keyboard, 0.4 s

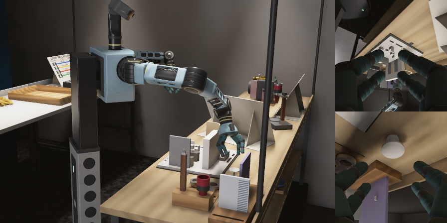R 303 655 1812, 18 86 -47, 93 1 37, 63, tips 18 -40 131, 19 40 131, -19 40 131, -19 -40 131. L 48 508 2462, 17 81 -56, 96 0 28, 19, tips 19 17 131, 19 -18 131, -19 -17 131, -19 17 131. Base. Camera 743, 0 25 97, 100 -2 0

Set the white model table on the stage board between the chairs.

R> f2 s1 x1
